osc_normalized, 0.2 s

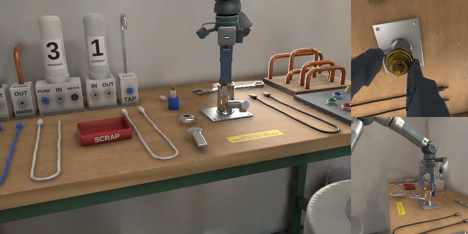R 550 154 115, 7 -3 -100, 95 -32 7, 41. Camera -399 479 360, 92 -16 -35, -19 -98 -3

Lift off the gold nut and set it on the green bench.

[-0.018, -0.002, -0.005, -0.005, 0.010, -0.176, 0.98]
